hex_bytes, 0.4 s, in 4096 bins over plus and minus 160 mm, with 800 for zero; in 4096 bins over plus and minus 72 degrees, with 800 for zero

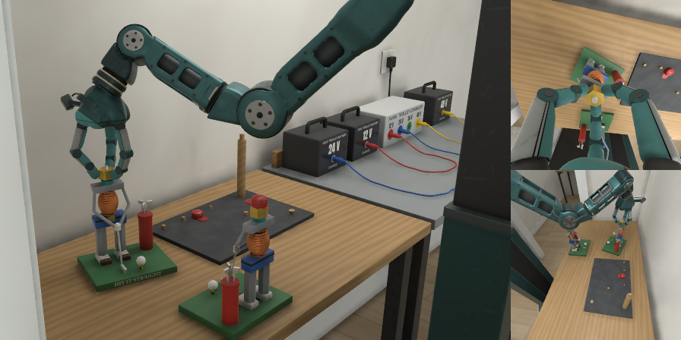R -273 406 1102, 0 100 -1, 87 0 49, 24, tips 0 -21 151, 16 9 151, -18 10 152. Camera 606, 1 34 94, 100 -2 0

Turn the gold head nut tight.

8037FB7F58007F7A9CD708007AD81F87C83E83977384D83D
